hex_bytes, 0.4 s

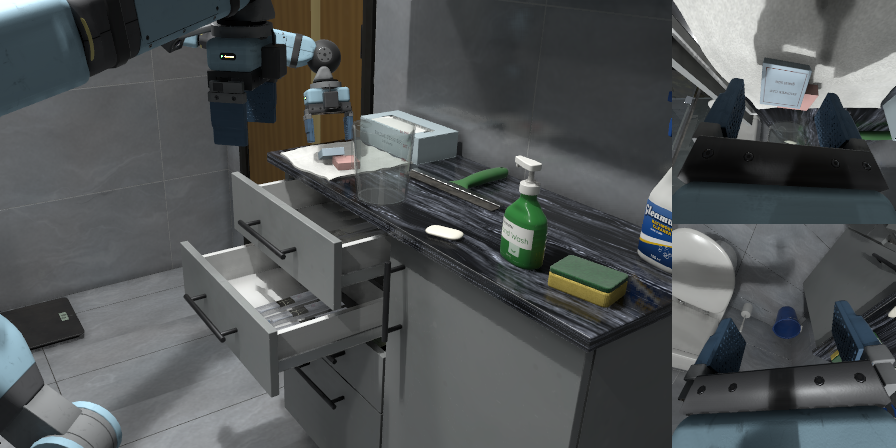R -106 214 796, 0 100 0, 23 0 97, 94. L -11 424 1472, 9 94 -32, 97 -1 23, 76. Camera 1331, 0 40 92, 100 -1 0

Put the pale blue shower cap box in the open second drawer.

8008018008008008000008007FF92F7F07EA804806
